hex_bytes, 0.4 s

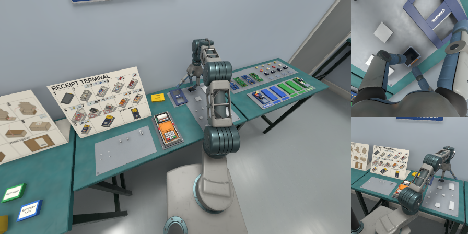R 126 579 719, -3 100 -1, -39 0 92, 27, tips 0 -24 156, 121 0 141, 0 22 155, -121 0 141. Base. Camera 637, 0 81 59, 100 0 0

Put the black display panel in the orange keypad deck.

8177F988D80B7BF802C628007C78198288007D38008568277D88007D3800800800
